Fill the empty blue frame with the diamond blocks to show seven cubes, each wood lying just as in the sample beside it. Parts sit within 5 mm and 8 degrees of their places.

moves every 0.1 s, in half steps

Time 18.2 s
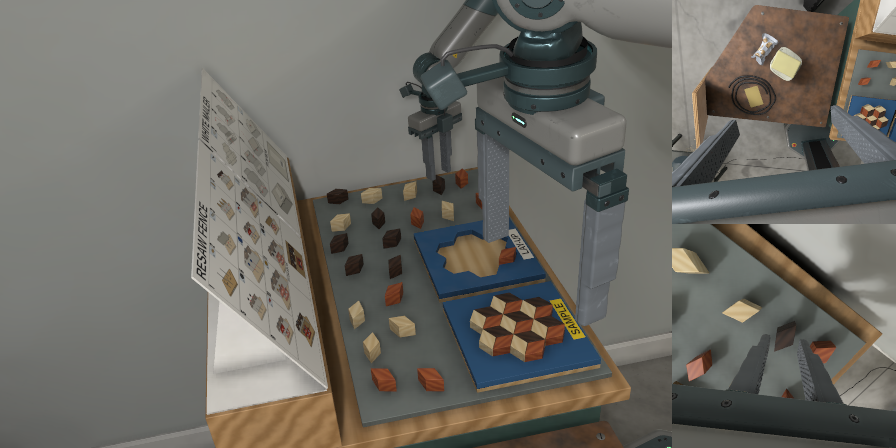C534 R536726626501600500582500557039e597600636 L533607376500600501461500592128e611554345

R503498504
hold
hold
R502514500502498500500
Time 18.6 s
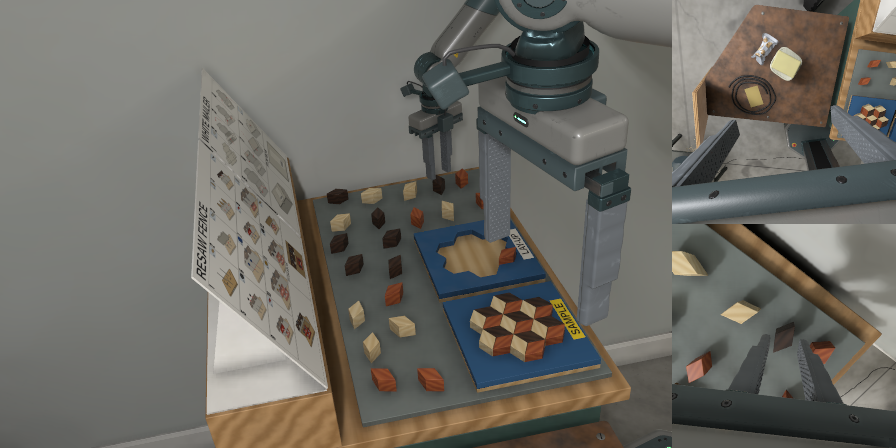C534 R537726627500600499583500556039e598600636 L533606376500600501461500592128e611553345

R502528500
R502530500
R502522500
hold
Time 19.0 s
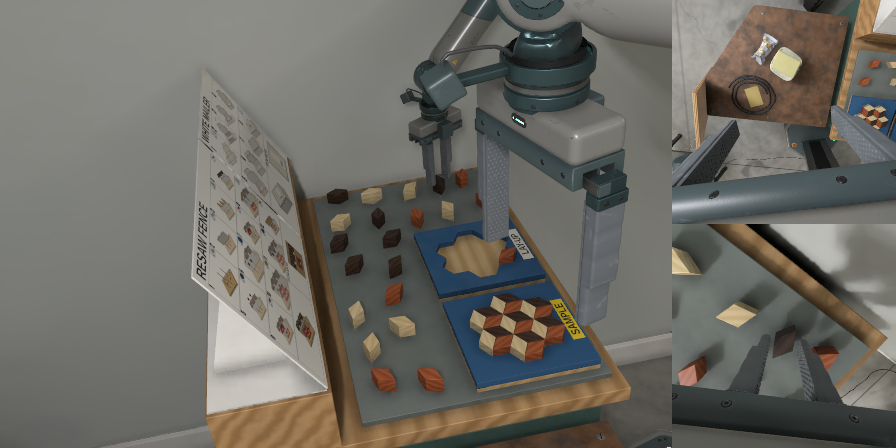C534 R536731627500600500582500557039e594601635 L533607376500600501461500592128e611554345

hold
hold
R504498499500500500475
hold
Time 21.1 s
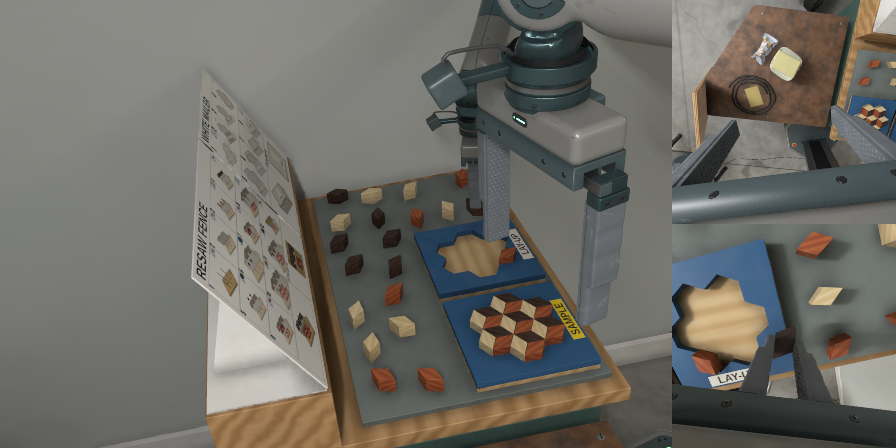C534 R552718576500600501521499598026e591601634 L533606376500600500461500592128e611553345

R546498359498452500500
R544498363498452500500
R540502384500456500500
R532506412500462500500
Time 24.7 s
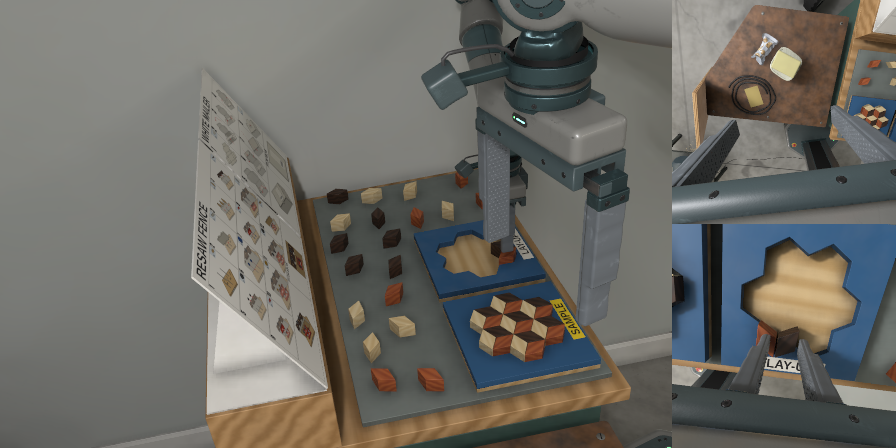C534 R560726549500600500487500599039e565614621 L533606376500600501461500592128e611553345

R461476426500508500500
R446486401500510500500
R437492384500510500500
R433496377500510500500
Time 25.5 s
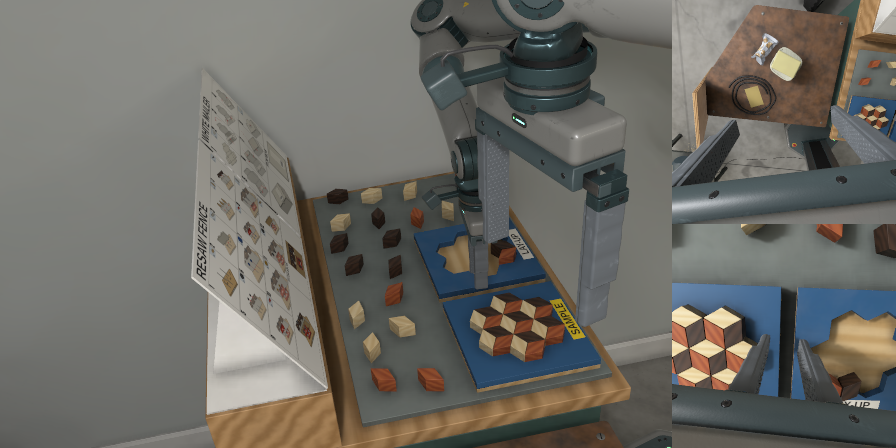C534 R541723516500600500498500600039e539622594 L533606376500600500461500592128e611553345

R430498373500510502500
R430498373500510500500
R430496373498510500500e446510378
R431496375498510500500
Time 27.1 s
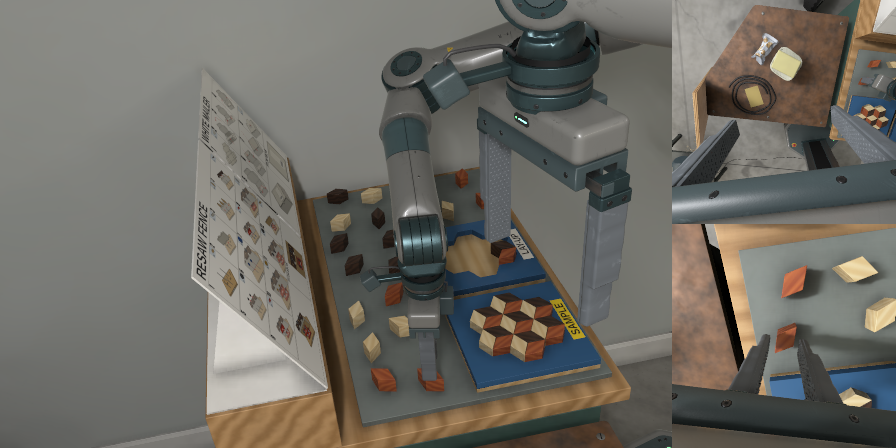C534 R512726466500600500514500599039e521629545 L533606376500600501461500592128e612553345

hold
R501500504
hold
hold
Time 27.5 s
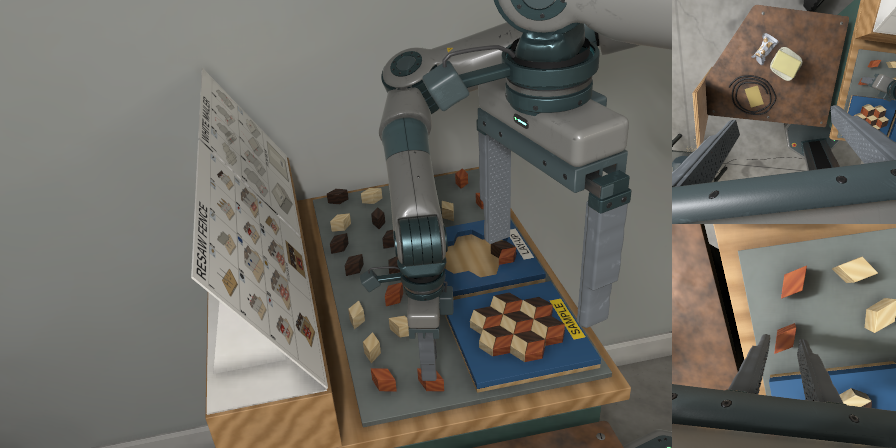C534 R512726466500600500514500599039e522629545 L533606376500600501461500592128e612553345

hold
hold
R502514502
R502528502
R502530502
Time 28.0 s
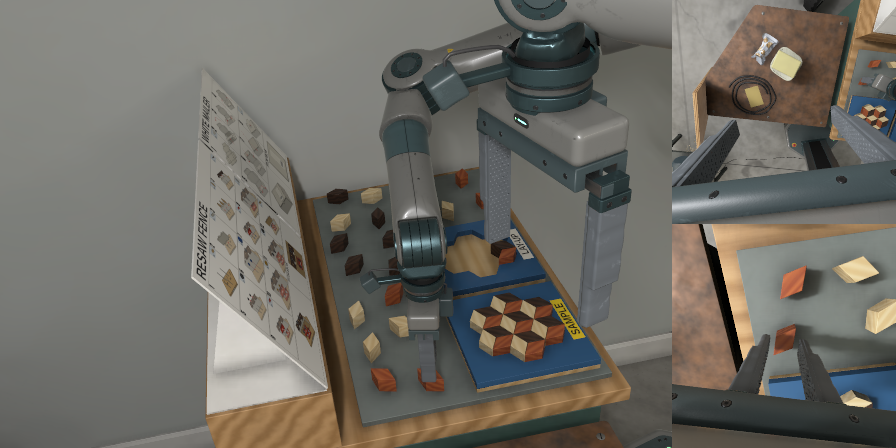C534 R512728466500600500514500599039e522630545 L533606376500600501461499592128e612553345

R502520502
hold
hold
hold
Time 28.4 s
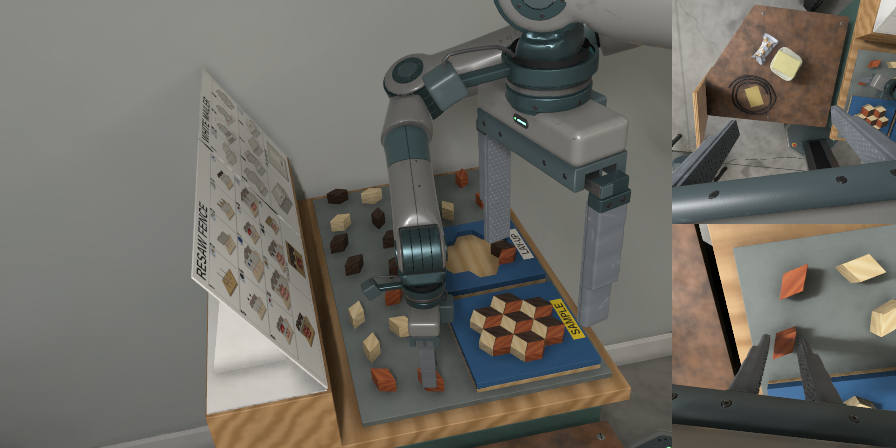C534 R512731466500600500514500599039e522631545 L533606376500600501461500592128e612553345

R502500502500500500475
hold
hold
hold
R502496502
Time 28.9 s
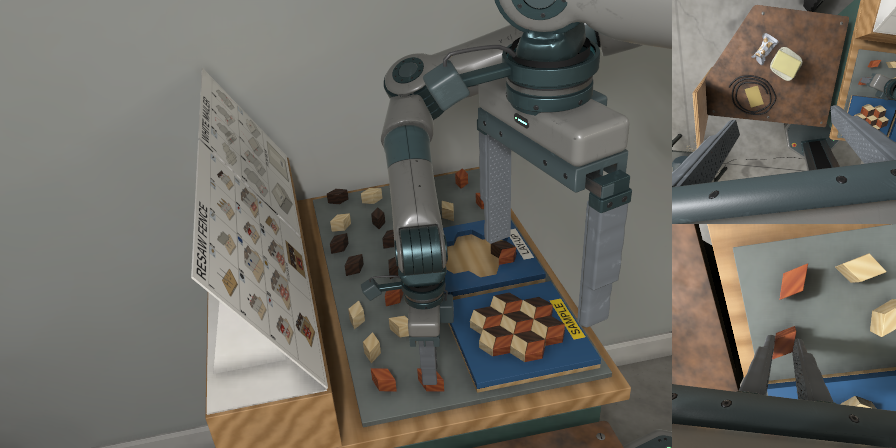C534 R512731466500600500514500599026e522631545 L533606376500600501461499592128e612553345

R502478502500504500500
R505458505500512500500
R509440515500526500500
R518436529500538500500
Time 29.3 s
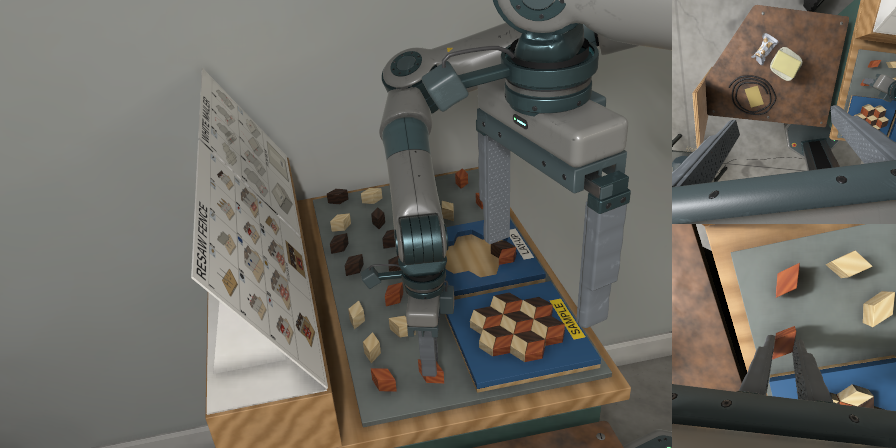C534 R512725467500600500522500598026e522629547 L533607376500600501461499592128e612553345

R529444553500546500500
R541458575500548498500
R546474591500550498500e517484586
R549486596500550498500
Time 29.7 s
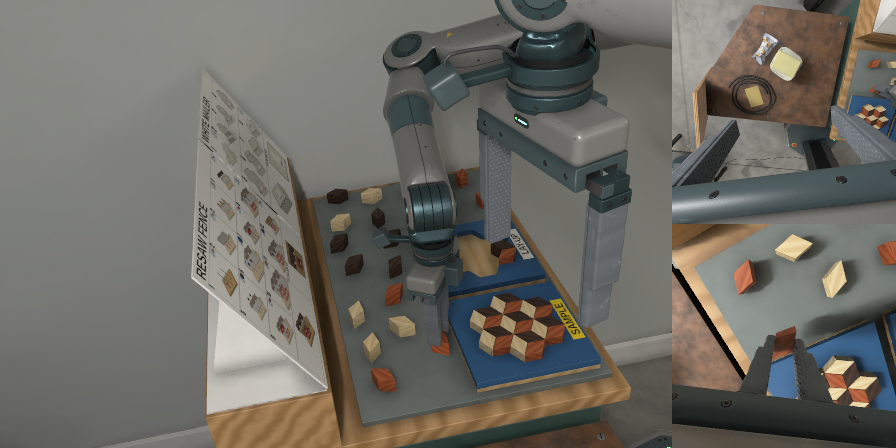C534 R518719479500600500547500588026e523626558 L533606376500600501461499592128e612553345

R552494598502550500500
R552498598502550500500
R554500597502550500500
R551500596500550500500
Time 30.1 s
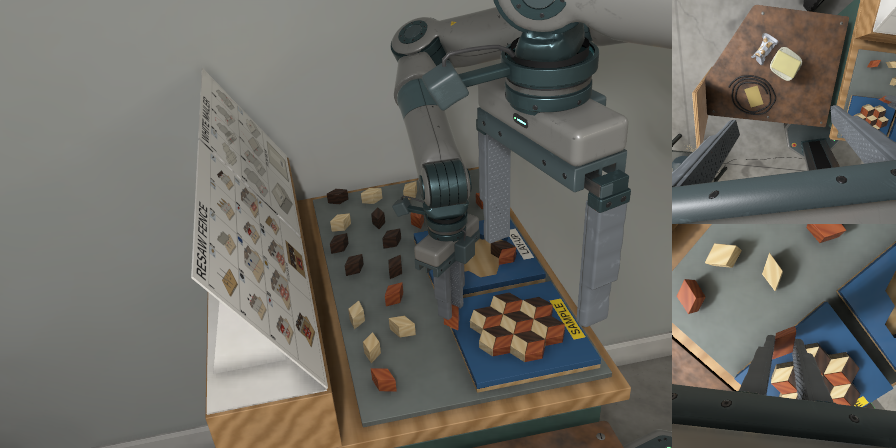C534 R526718494500600500569500572026e528625573 L533606376500600501461499592128e612553345

R553498596500550500500
R551498596500550500500
R551498596500550500500
R552498598500550498500
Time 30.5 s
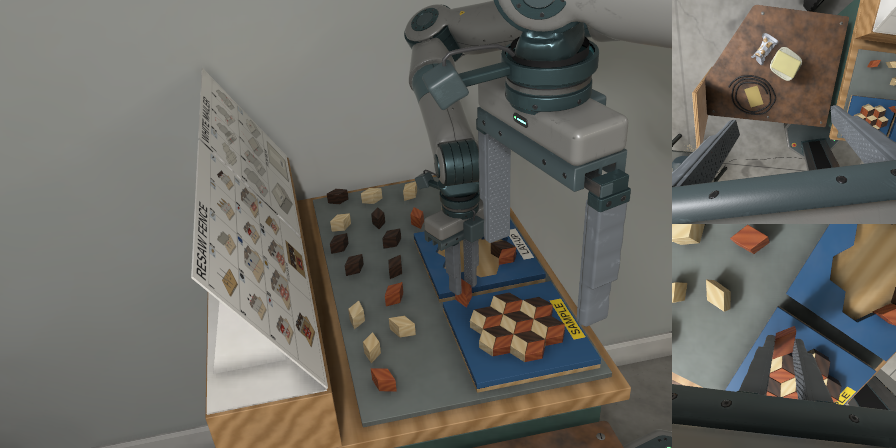C534 R534718510500600500586500551026e536625589 L533606376500600501461499592128e612553345

R552498598500552498500
R554498597500552500500
R553498596502550500500
R553498596502550500500
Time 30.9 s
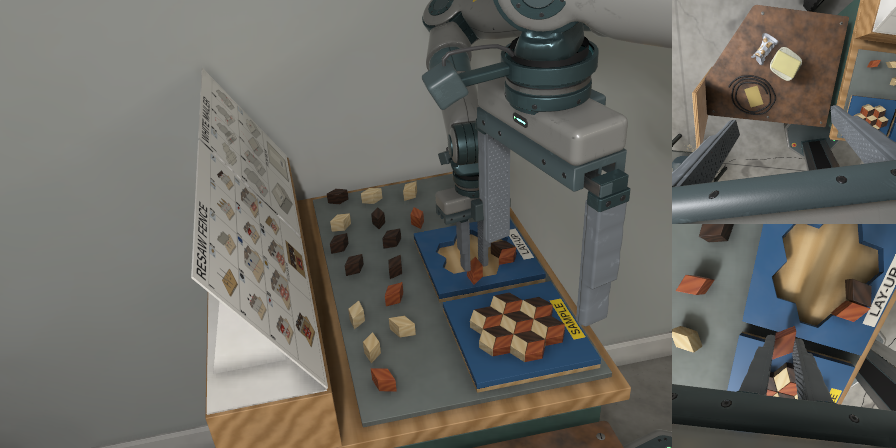C534 R542718525500600500597500524026e547623603 L533606376500600501461500592128e612553345

R551498596502550500500
R551498596500550500500
R551498596500550500500
R551498596500550500500
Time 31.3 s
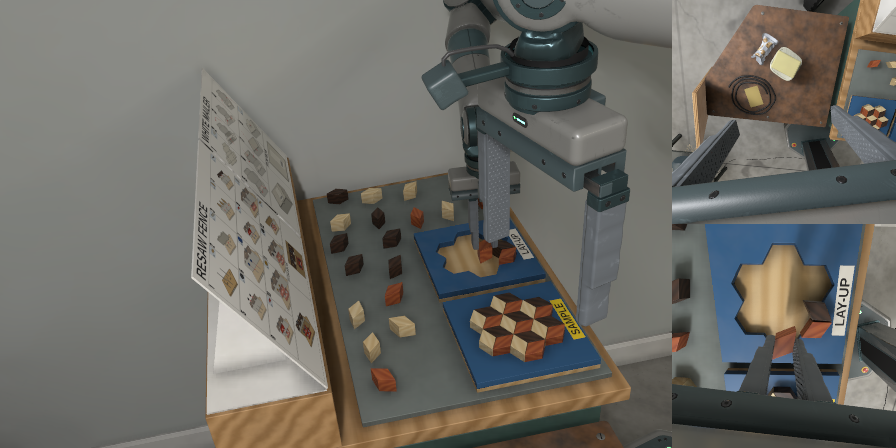C534 R550718540500600500600500497026e560618616 L533606376500600501461500592128e611553345

R553498596502550500500
R551498594502550500500
R544502579500546500500
R534506561500540500500
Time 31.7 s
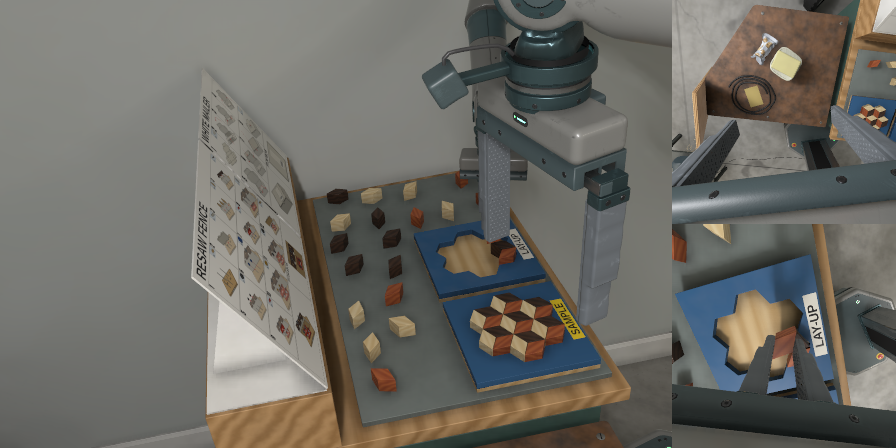C534 R557719555500600500595500470026e573610626 L533606376500600501461500592128e611553345

R521506535500526500500
R511504516
R505500505
R504498501500502500500
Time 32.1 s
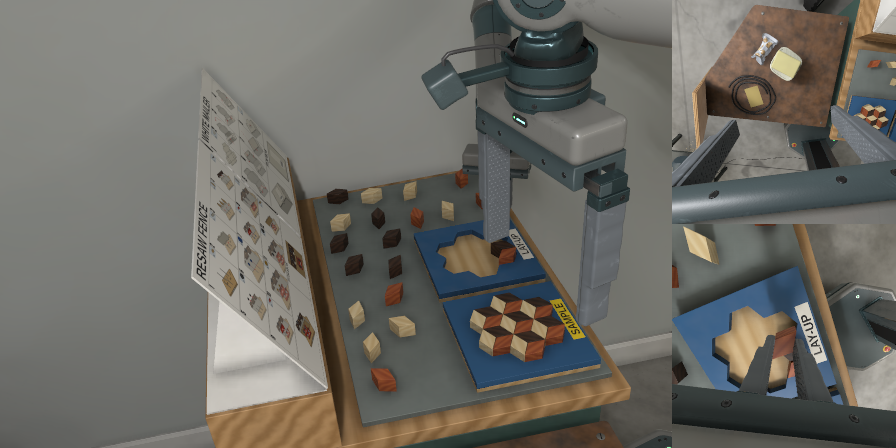C534 R559720558500600500593500462026e577608628 L533606376500600501461500592128e611553345

hold
R504498499
R504500499
R504502499
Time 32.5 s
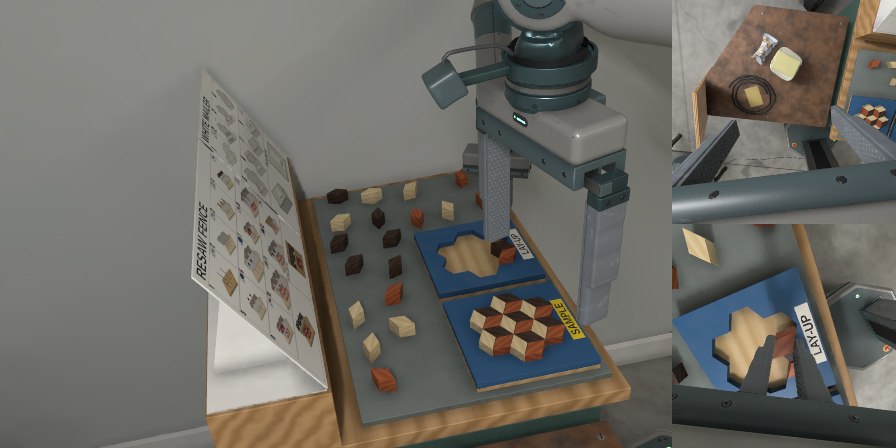C534 R559720558500600500592500462026e577608628 L533606376500600501461500592128e611553345

R506510497
R505522495
R505532493
R505538493
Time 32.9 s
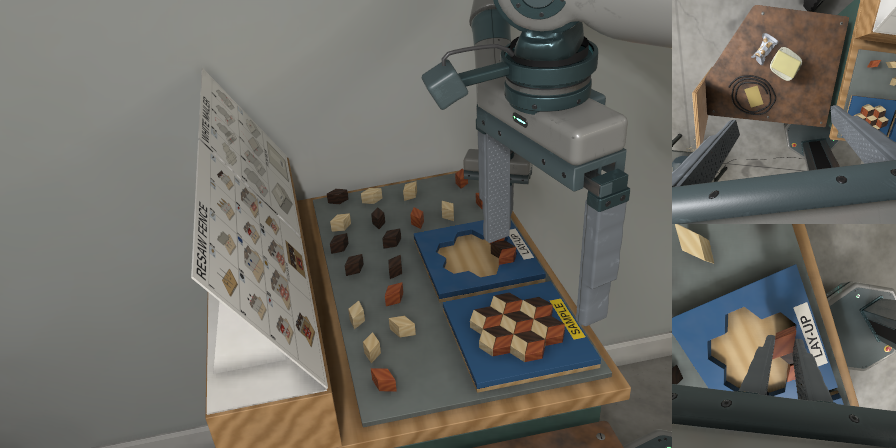C534 R559723557500600500592500462026e575609627 L533606376500600501461500592128e611553345

R505534495
R506524497
R506512497500500500513
hold
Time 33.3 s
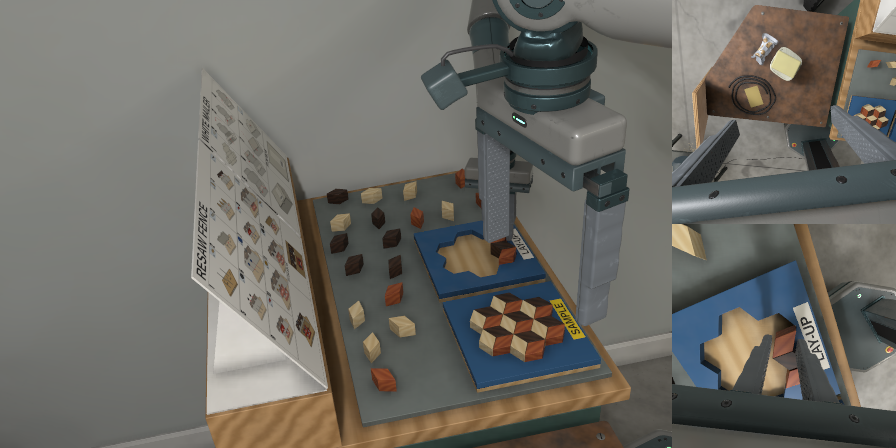C534 R560727557500600500592500462039e573612626 L533606376500600501461500592128e611553345

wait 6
R504498497
hold
hold
hold
R497486505500502500500
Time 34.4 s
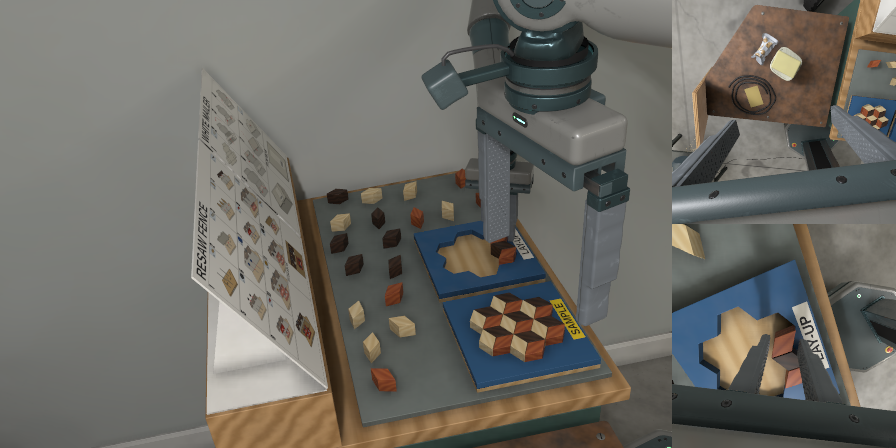C534 R560728557500600500593500462039e573612626 L533606376500600501461500592128e611553345

R486474513500506500500
R460470534500510502500
R435474553500514500500
R410484573500516500500
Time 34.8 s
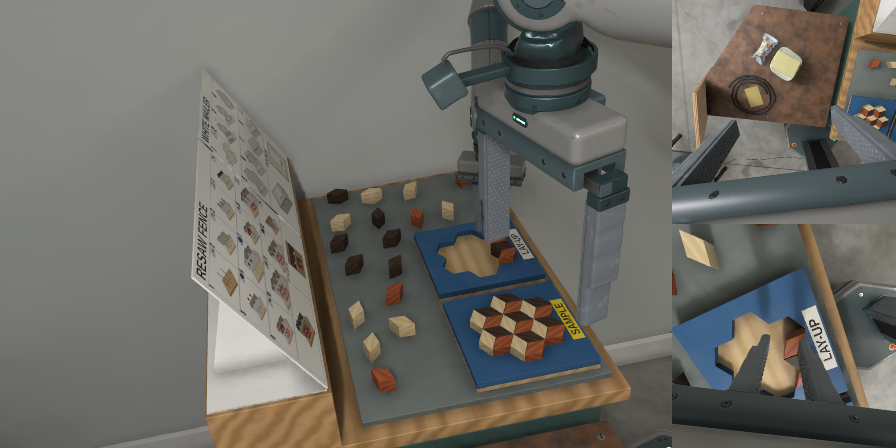C534 R555724561500600500591500458039e576609628 L533606376500600501461500592128e611553345

R396490584500518500500
R389494589500518502500
R386496592500518502500
R386496592500518502500
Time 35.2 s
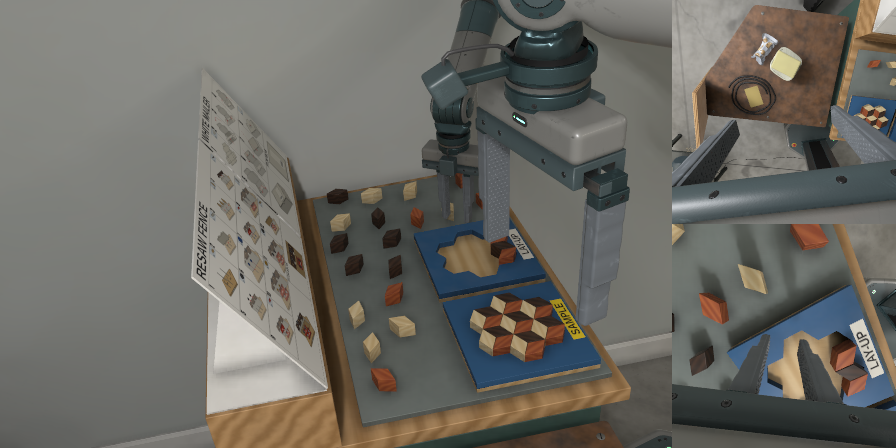C534 R538723575501600500586499449039e579605629 L533606376500600501461500592128e611553345

R386496592500518502500
R386496592500518502500
R386498592500518502500
R386498592500518502500
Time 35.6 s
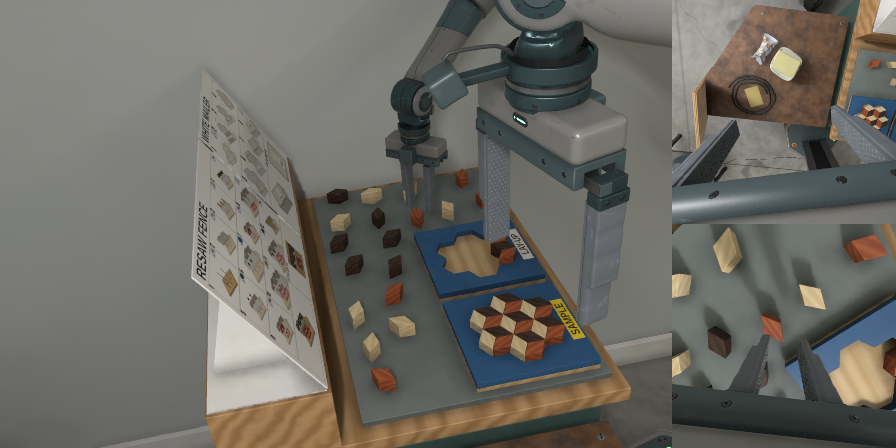C534 R519723589501600499581499441039e577606628 L533606376500600501461500592128e611553345

R386498592502518502500e455522476
R386496594502518502500e445522468
R386496592502518502500e439526461
R386494592502518502500
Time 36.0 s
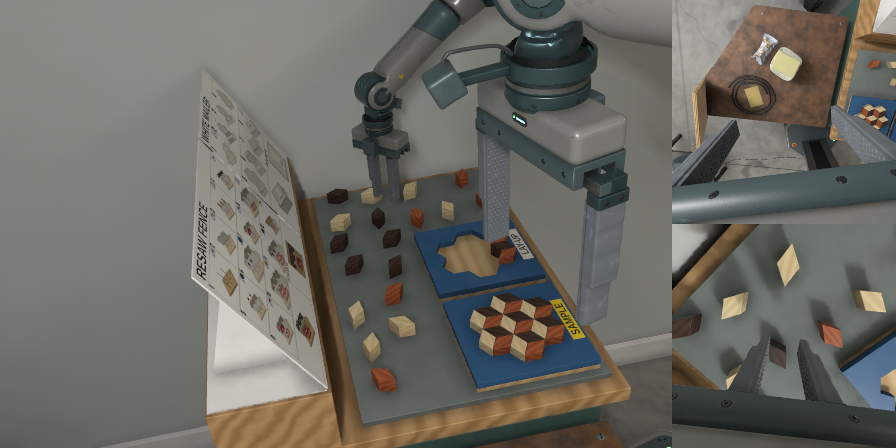C534 R500723604501600499574499433039e569609624 L533606376500600500461500592128e612553345

R387496591502518502500
R393496588502516502500
R398498583502516502500
R412504572502514502500
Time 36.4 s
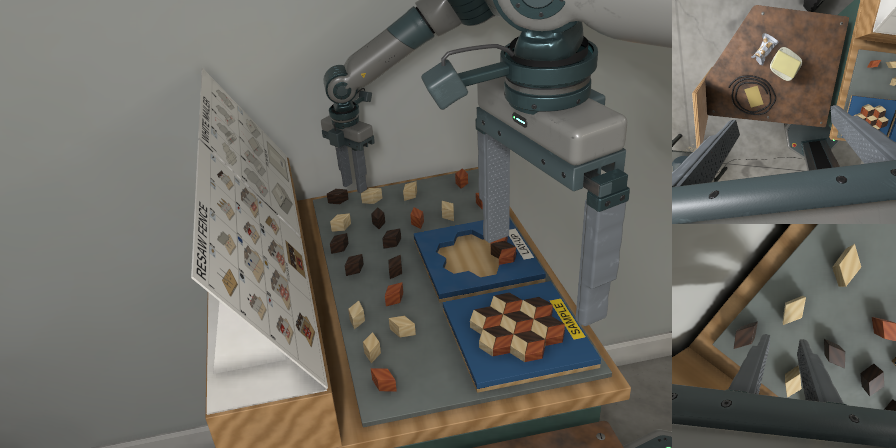C534 R482723619501600499568499427039e558616615 L533606376500600500461500592128e612553345

R430516559502514502500
R455518539502510502500
hold
hold
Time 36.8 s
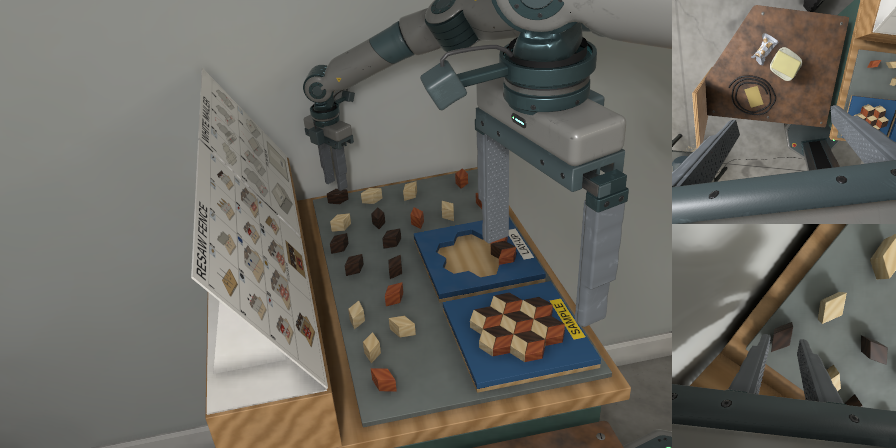C534 R473726626500600499563499422039e548624604 L533607376500600500461500592128e612553345

R502500502
hold
hold
R504516497500502500500
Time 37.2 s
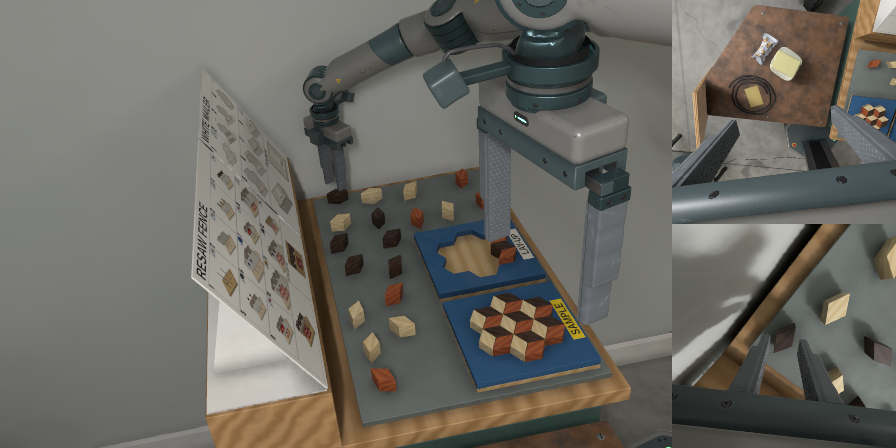C534 R472726627500600500563500422039e548624603 L533606376500600501461500592128e612553345

R506530497
R506532497
R506520499
hold
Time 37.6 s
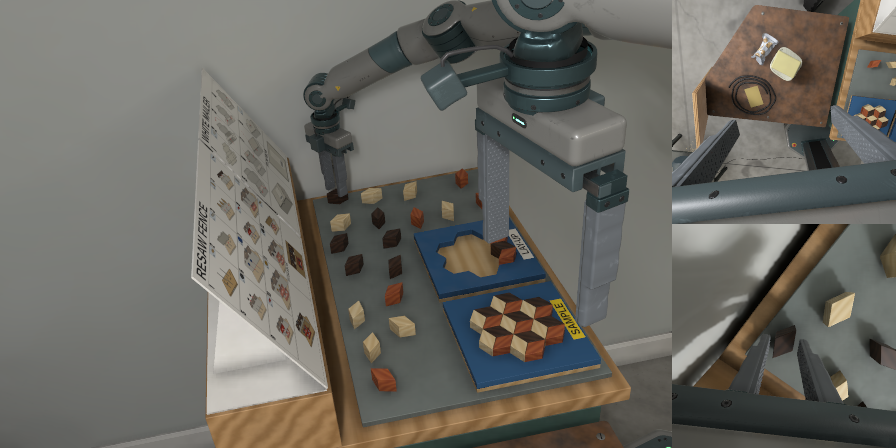C534 R472731627500600500562500422039e546628601 L533607376500600501461500592128e612553345

hold
hold
R504496497500500500475
hold
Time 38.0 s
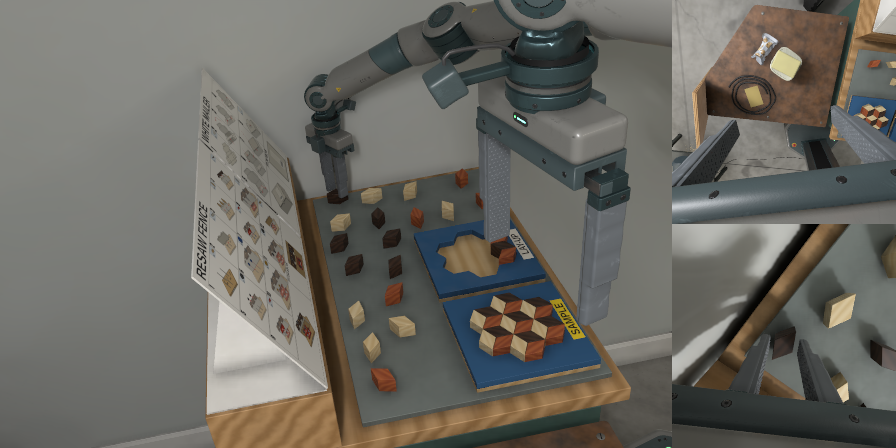C534 R473731627500600500562500422034e546628600 L533606376500600501461500592128e612553345

hold
hold
R504494497
R506476497500496500500
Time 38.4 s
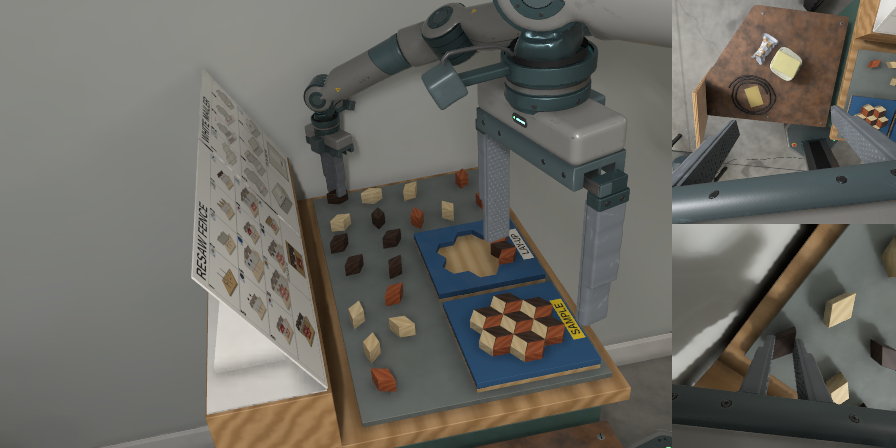C534 R472731627500600500562500422026e546629600 L533606376500600501461500592128e612553345

R507454496500488500500
R515436493500474502500
R526432485500462500500
R539440472500454500500
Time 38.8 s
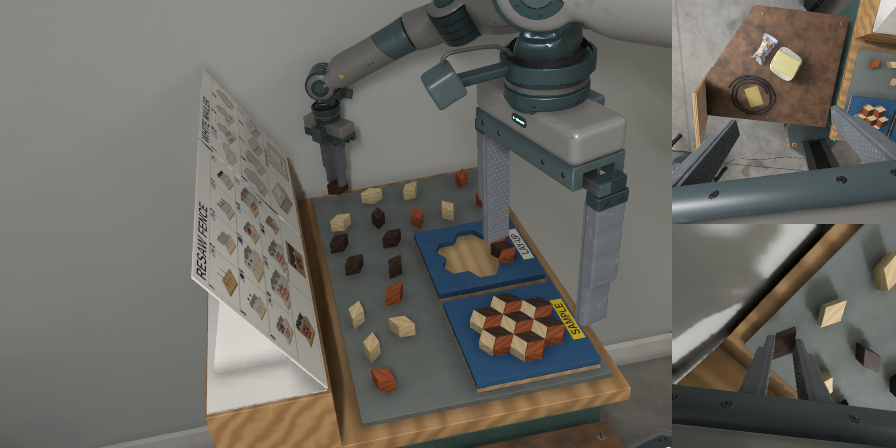C534 R474722626500600500573500431026e550621607 L533606376500600501461500592128e612553345

R553456461500450500500
R563472455498448500500
R566486452498448500500
R568492452498448498500
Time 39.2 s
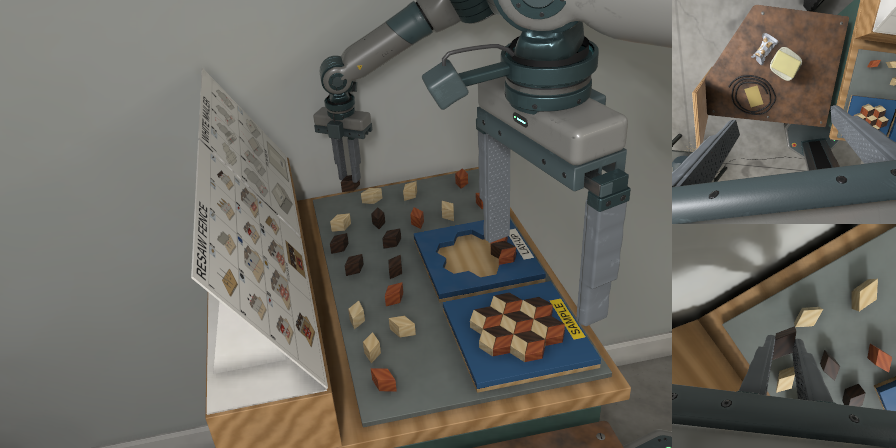C534 R483718619499600500589501455026e560614617 L533606376500600501461500592128e612553345

R568496452500448498500
R568496452500448498500
R568496452500448500500
R568498452498448500500
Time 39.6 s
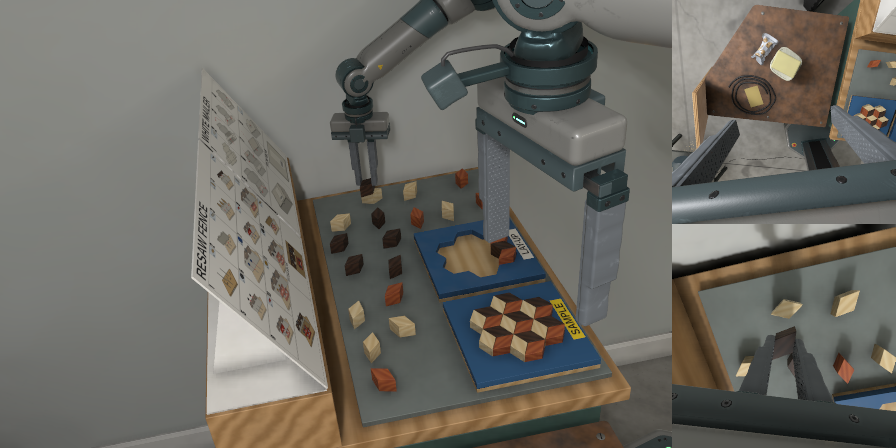C534 R493718611500600501598500482026e567610623 L533606376500600501461500592128e612553345

R568498452498448498500
R568498452498448498500
R566496452500448498500
R566496452500448500500
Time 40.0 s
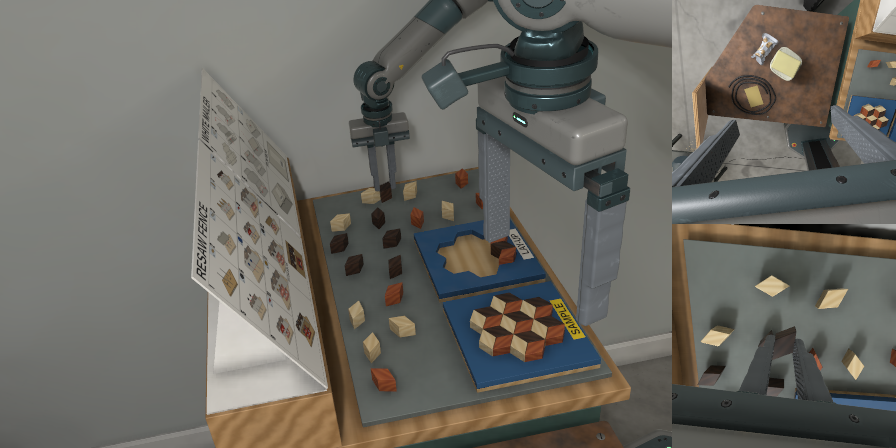C534 R504718604500600500599500511026e573607626 L533606376500600501461500592128e612553345

R568496452500448500500
R568498452500448500500
R568498452500448500500
R566498452500448498500
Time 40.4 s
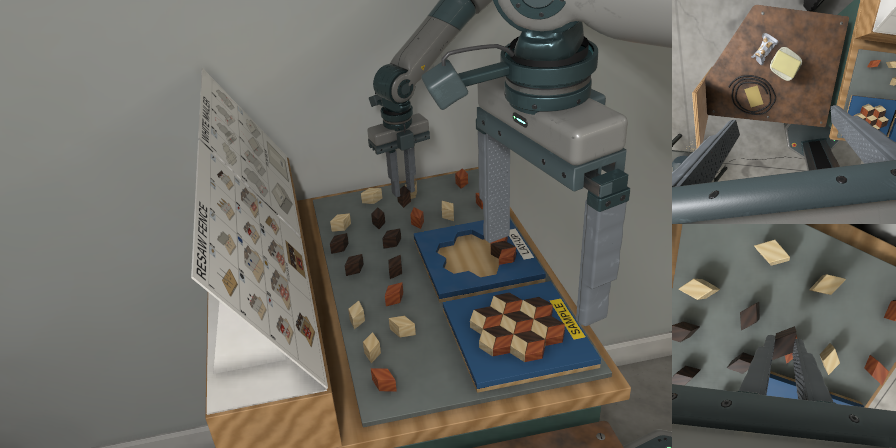C534 R514718597499600501592500539026e578604629 L533606376500600501461500592128e612553345

R566498452498448498500
R566496452498448498500
R566496452498448500500
R566496450500448500500
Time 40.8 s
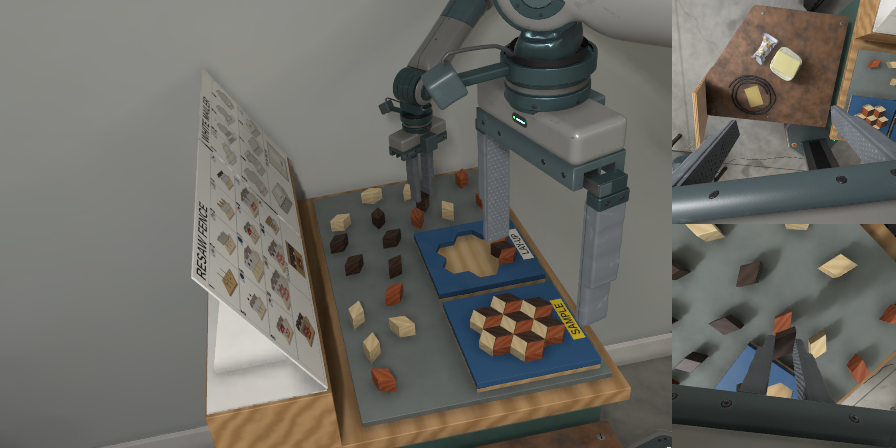C534 R524718589500600500577500563026e581603630 L533606376500600501461500592128e611553345

R568498452500448500500
R568498452500448500500
R568498452500448500500
R566498452500450498500
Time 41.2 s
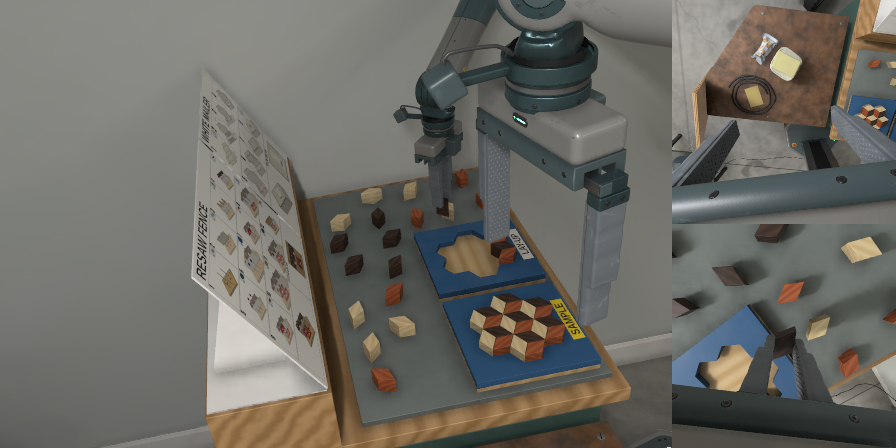C534 R534718582500600500556500583026e583601631 L533606376500600501461500592128e611553345

R568498452500450498500e505506503 Le496502503
R566496452500448498500
R566496452500448500500
R566496452500448500500
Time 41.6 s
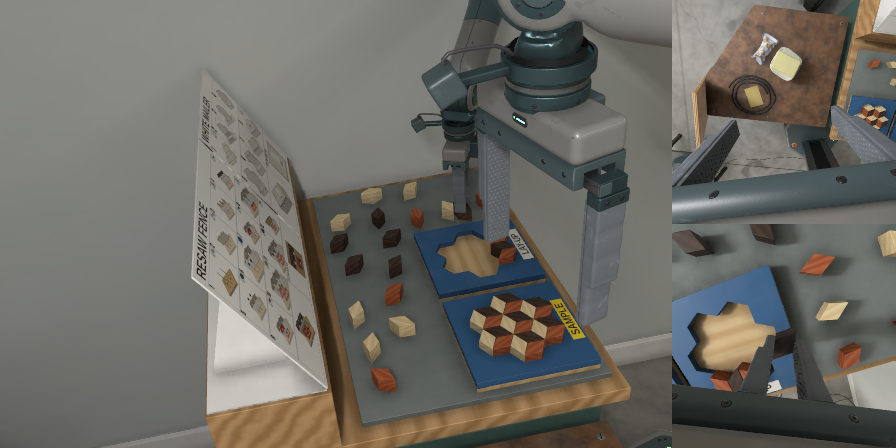C534 R544718575500600500531500595026e584602632 L533606376500600501461500592128e611553345

R568498452500448500500
R568498452500448500500
R564500453500448500500
R555504461500454498500
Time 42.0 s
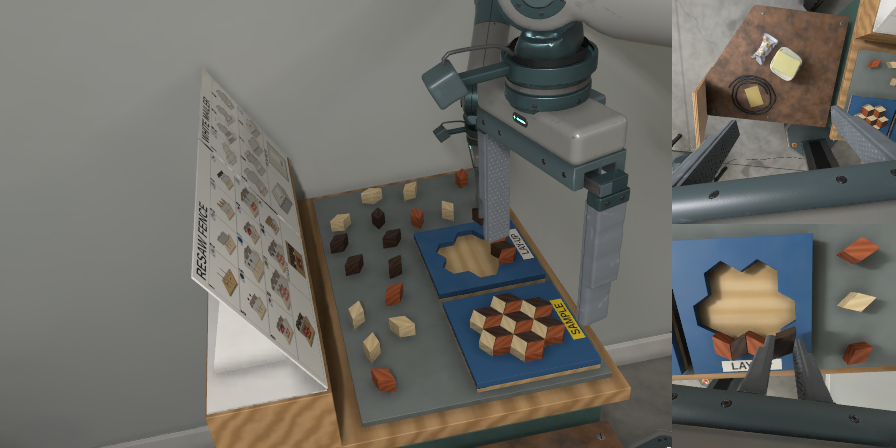C534 R555718567500600500502500600026e583603631 L533606376500600501461500592128e611553345

R543508469500460498500
R527506482500472498500
hold
hold
